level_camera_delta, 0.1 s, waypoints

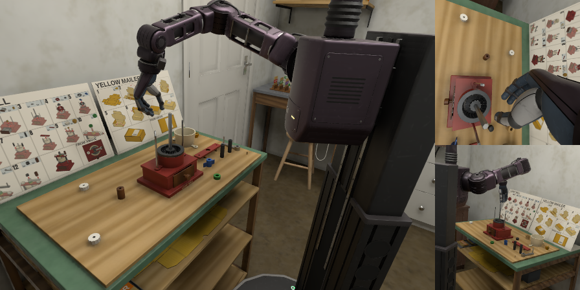R -176 254 760, 43 87 24, -86 48 -19, 22, tips 12 22 105, 18 57 105, 4 57 105, -11 57 102, -23 59 92. Base. Camera 523, 2 43 90, 100 -5 0

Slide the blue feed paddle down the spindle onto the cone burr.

R501500500500500499505t500495501i500506501m500503500r501498499l499499500 B500500500
